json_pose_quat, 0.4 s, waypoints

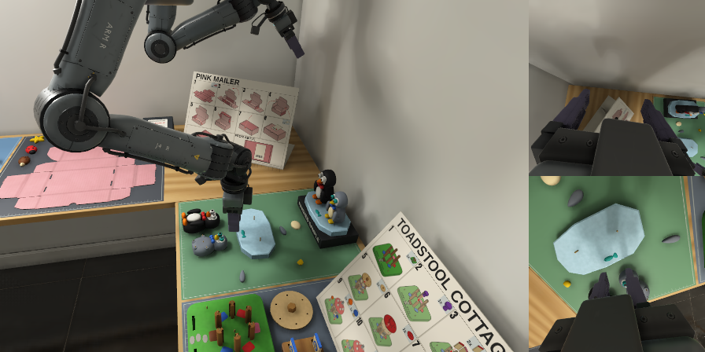R 160 -235 854, 0 0 -100, -19 -98 0, 32. L 409 252 1180, 56 0 -83, 0 -100 0, 94. Base. Camera 107 -920 1514, 15 79 -59, 99 -15 5
{"right": {"position": [0.160, -0.235, 0.854], "rotation": [0.000, 0.996, -0.095, 0.002], "gripper": 0.032}, "left": {"position": [0.409, 0.252, 1.180], "rotation": [0.001, -0.956, -0.001, -0.293], "gripper": 0.094}, "base": [0.000, 0.000, 0.000]}

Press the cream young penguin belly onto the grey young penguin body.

{"right": {"position": [0.271, -0.203, 0.853], "rotation": [-0.001, 0.902, -0.431, 0.001]}, "left": {"position": [0.410, 0.252, 1.180]}}
